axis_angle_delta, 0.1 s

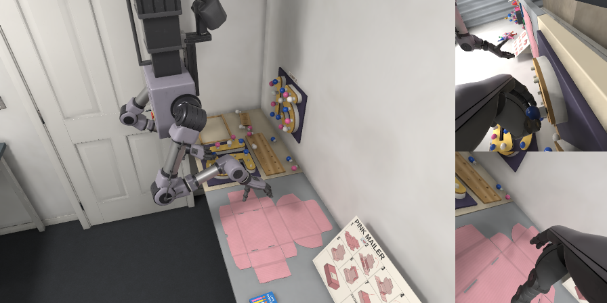R 295 -303 964, 1 -11 -99, 100 8 0, 96, tips 15 -12 123, 26 105 124, 5 106 125, -16 106 122, -40 102 103. L 217 161 872, 93 12 -35, -19 97 -18, 23, tips 15 -26 124, 22 -64 125, 5 -64 125, -12 -43 56, -28 -40 50. Base. Camera -141 -1256 2082, 23 74 -63, 95 -32 -2

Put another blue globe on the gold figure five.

right position: 0.0 0.0 0.0; thumb: 0.0 0.0 0.0
left position: 0.0 0.0 0.0; rotation: 0.63 0.77 -0.06 0.1; gripper: 2.3; thumb: 0.0 0.1 0.0; index: 0.0 0.0 0.0; middle: 0.0 0.0 0.0; ring: 0.0 0.0 0.0; little: 0.0 0.0 0.0
base: 0.0 0.0 0.0
